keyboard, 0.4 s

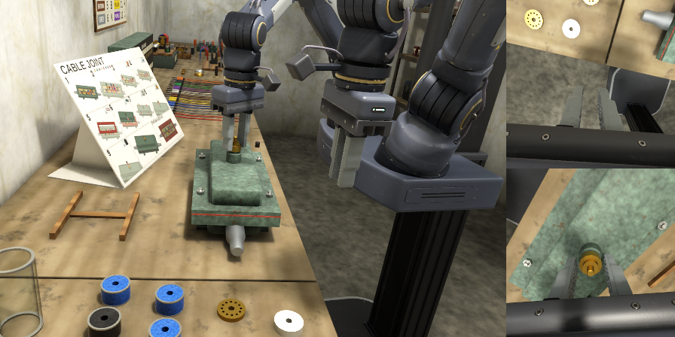R -12 280 816, 0 100 0, -66 0 -75, 33. L 143 210 521, 0 100 0, -24 0 97, 18. Base. Camera 427, 4 38 92, 100 -9 0

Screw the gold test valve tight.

R> q51
